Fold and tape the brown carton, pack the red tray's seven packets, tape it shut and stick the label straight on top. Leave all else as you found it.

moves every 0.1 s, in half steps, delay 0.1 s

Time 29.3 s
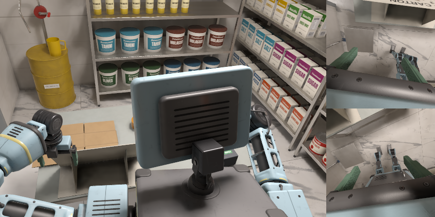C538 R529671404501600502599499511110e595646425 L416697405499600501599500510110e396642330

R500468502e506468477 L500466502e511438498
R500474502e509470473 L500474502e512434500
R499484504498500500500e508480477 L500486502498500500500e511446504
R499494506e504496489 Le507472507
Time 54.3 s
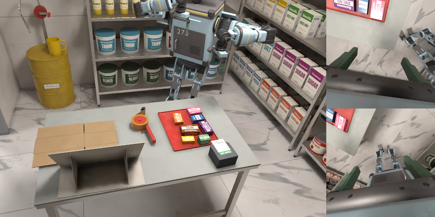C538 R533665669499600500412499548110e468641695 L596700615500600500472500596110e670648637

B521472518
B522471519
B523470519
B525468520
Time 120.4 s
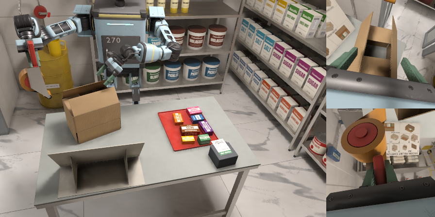C538 R360667516530577443585505552022e329667611 L424700560434564461449500586109e527677618

R509554498
R504516501
R502496502500500500500
hold
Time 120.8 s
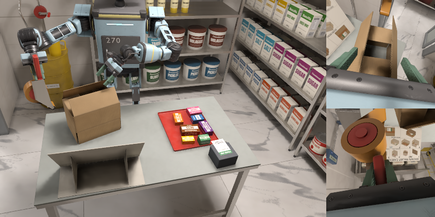C538 R361677515530576443585506553022e328671612 L424699560434564461449500586109e527676618

R504502501 L498508498500500500496
R520512504500496500500 L488534486500494500500
R537530509500494500500 L478562476500490500460
R544552514 L481574480500492500460
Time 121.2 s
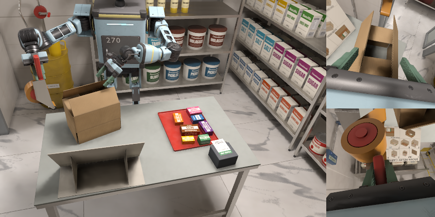C538 R364679516532576444584505554022e328673613 L422704558435564459446500584099e523680618

R539560520 L494572491500498500460
R530550522 L500574498500500500462
R523530519 L502570500500500500490
R520512514 L502560502500500498485
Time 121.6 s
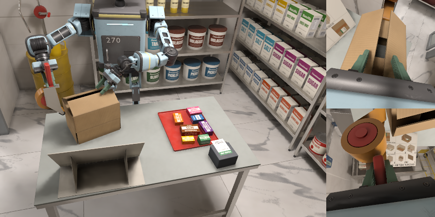C538 R372691520532576444583505555022e326680615 L420718556436564457445500583042e521688620

R520504514 L502548502
R520500514 L502532500e498506502
R522500514 L502518500
R518498512
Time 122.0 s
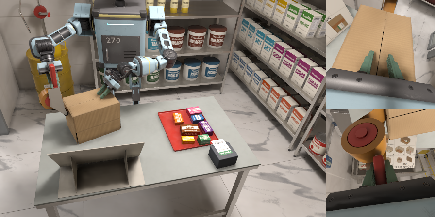C538 R376692522531576443583508555022e326681616 L420725556435563457445500584034e521690620

hold
hold
hold
R507496503 L504516501
R509492504
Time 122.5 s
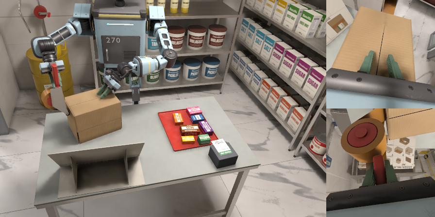C538 R377693523530576443583508555022e326681616 L420725556435563457445500584034e521690620

R509478504 L504518501
R509462504
R507454503
R507454503
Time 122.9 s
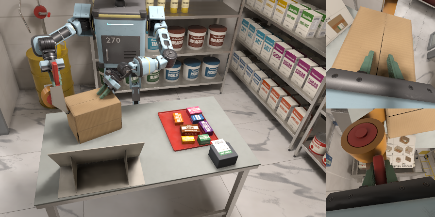C538 R377688523530576443583509555022e326678615 L420725556435563457445500583034e521690620

R509456504503498494500
R511460506
R509474506498500502500
R513484508495500507500
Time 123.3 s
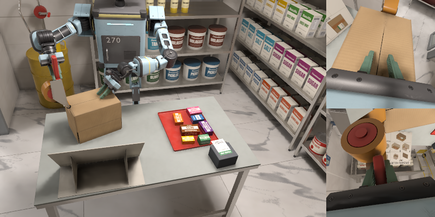C538 R379680524532577444583506555022e328675613 L420725556435563457445500583034e521690620

R518496512495500507500
R524498515495500507500
R524504515495500507500
R524502515495500507500
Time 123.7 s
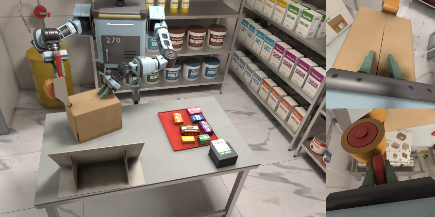C538 R383679527528576441583512555022e328675613 L420725556435563457445500583034e521690620

R524502515497500506500
R524498515497500506500
R515498509
hold
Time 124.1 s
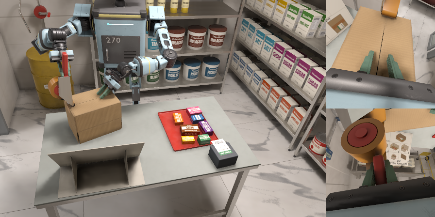C538 R388680531525576439582517555022e329676613 L420725556435563457445500583034e521690620

hold
hold
hold
hold
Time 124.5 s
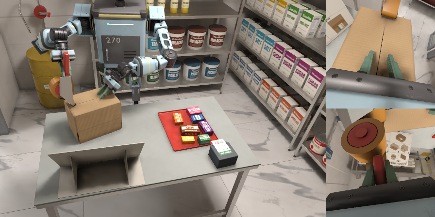C538 R389680531525576439582517555022e329676613 L420725556435563457445500583034e521690620

R500498498
hold
R498498498
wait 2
R500500498
R500504498
hold
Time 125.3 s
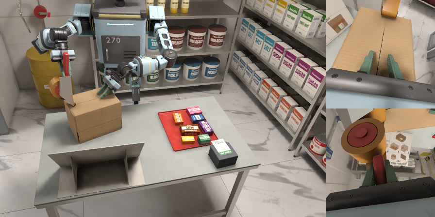C538 R389680530525576439582517555022e329676613 L420725556435563457445500583034e521690620

hold
hold
R500502500
R500504500
hold
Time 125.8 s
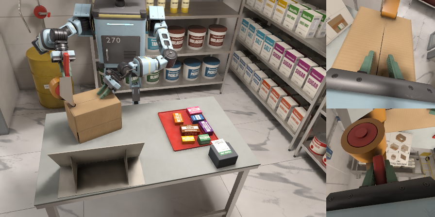C538 R389681530525576439582517555022e329676613 L420725556435563457445500583034e521690620

R498502498
hold
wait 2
R513506507498500502500
R527508517497500504500
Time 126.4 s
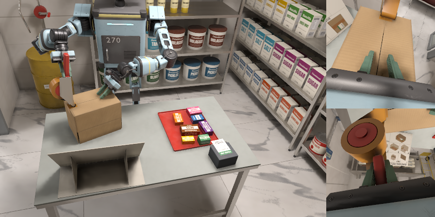C538 R389681531525575439582517554022e329677613 L420725556435563457445500583034e521690620

R543510529497500506500
R555510533497500506500 L504516501
R558510535499500506500 L504514501
R558510535499500506500 L502506502
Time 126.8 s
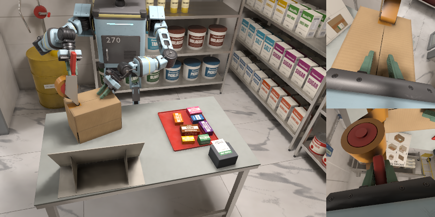C538 R398681537521574436581524554022e332677611 L420725557435563457445500583034e521690620

R558510535497500506500 L500490512503496496500
R560510538497500504500 L496476522500492498497
R560512540497500504500 L487470534496482501500
R560512540497500504500 L481482547493470503500
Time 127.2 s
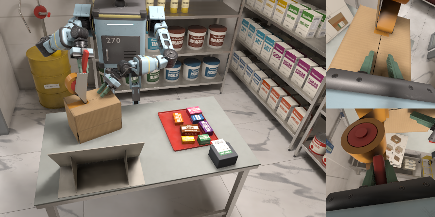C538 R410681545516573434580530552022e339677607 L420722560438564454441500581031e522690621

R560512538499498506500 L476490550491462504500
R560512538499498506500 L477492547491458504500
R558514537497500504500 L482498529491452504500
R560514538497500504500e539482485 L487504514489448506500
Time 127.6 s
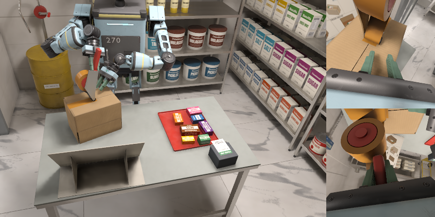C538 R422682553512571431577537552022e349676603 L415719570452559435421502561031e514700623

R560514538497500506500e536462484 L491510504486444508500
R560516540499500506500e537452485 L496512501486444508500
R560516540499500506500e543450486 L496514501489448506500
R560516540499500506500e547450488 L498514502491456504500
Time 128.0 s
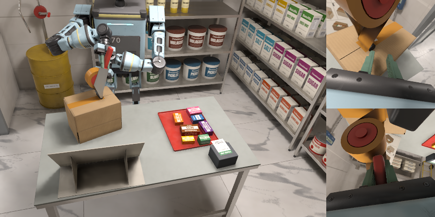C538 R434682561507568427575544549022e358665599 L414721571480550416403501524031e498708626

R560518540497498506500e552448492 L498518502494474501500
R560520540497498506500e556446496 L500522500
R560520538499500504500e561446499 L502526498
R560518538499500504500e564448504 L502524498
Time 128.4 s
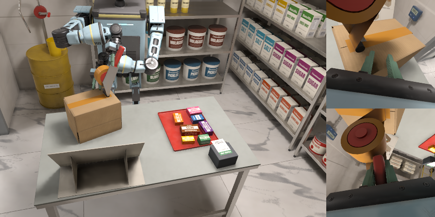C538 R446684569502564424571553547022e372652599 L413724572493546412400500508031e493710628

R555518535499500504500e564456508 L502524498
R549516532499500504500e563462512 L502524498
R545518529497500506500e564466516
R542520526494500511500e568468519
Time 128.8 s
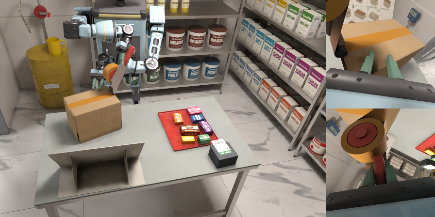C538 R458686577498562422567559545022e386643601 L413724572492544411400499508031e493711628

R538514525488500518500e576462527
R536522525486500520500e576470528
R529528518486500518500e569490525
R519536510489500516500e554510516
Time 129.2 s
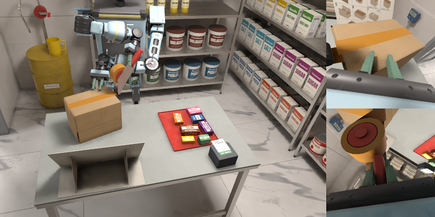C538 R466691582491555417560569540022e402638606 L413724572492544410400499508031e493711628

R502528500492500511500e527512507
R487516492497500507500e502504500
R479504484
R475502483
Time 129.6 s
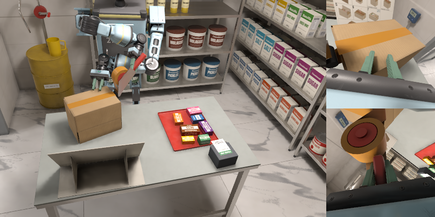C538 R466696582488551415555575537022e404639607 L413724571492544410400499508031e493711628

R482500488498500502500
hold
hold
R493506493
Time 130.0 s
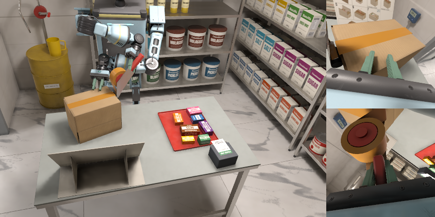C538 R464696581490553416558572538022e401639606 L413724572492544410400499508031e493711628

R493516493
R491524492
R492528490
R492530490
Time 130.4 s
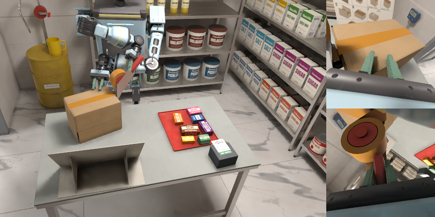C538 R464700581490553416558572538022e402642605 L413724572492544410400499508031e493711628

R490528490497500507500
R480506486502500498500
R471484478508502489500
R466474475509502485500
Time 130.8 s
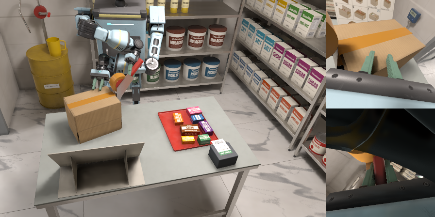C538 R462704579493556417561568541022e396643603 L413724572492544410400499508031e493711628

R466476475509500485500
R468476478509500485500
R471476478509500485500
R483474485511500484500
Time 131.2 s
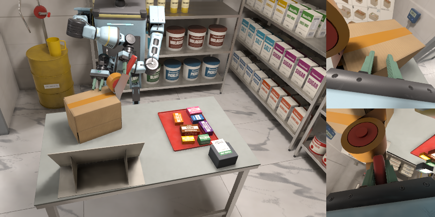C538 R457699576503565424571552547022e381642600 L413724572492544410400499508031e493711628

R491472492511500484500
R500480498508500489500
hold
hold
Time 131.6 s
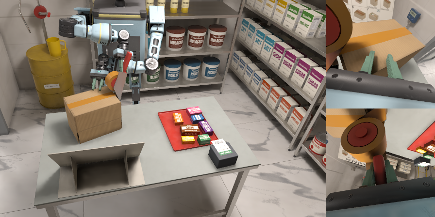C538 R455695574510570429576541551022e375642600 L413724572492544410400499508031e493711628

hold
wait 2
R498500500
hold
hold
